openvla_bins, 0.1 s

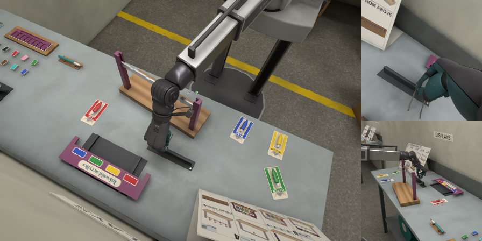R -58 95 790, 13 42 90, -44 84 -33, 0, tips 16 39 122, 16 61 122, 7 33 77, -8 28 69, -16 30 60. Base. Camera 820, 5 -46 -89

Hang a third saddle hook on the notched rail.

125 117 119 127 129 128 0 128 128 128 128 128 128 128 128 127 128 128 127 128 128 127 128 128 128
